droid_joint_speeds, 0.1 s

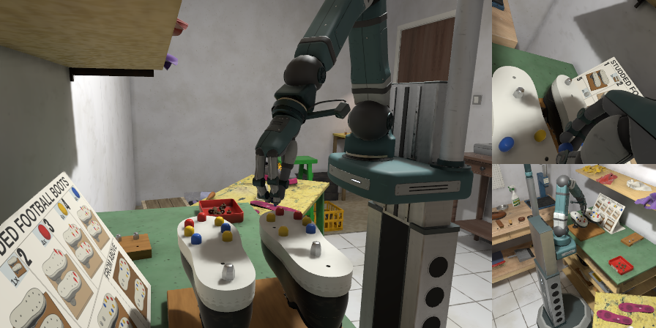R joints -38 11 123 9 0, 443 317 241, 0 0 -100, 79 61 0, 9, tips 15 34 124, 24 57 125, 6 58 126. Torso joints 713. Base. Camera 638 882 409, -24 -95 -19, -97 24 1

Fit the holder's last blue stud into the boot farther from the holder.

[-0.01, 0.18, 0.04, -0.22, 0.01, 1.00, 0.000, 0.000, 0.000, 0.000, 0.000, 0.000, 0.000, 0.000, 0.000, 0.000, 0.000, 0.000, 0.00]
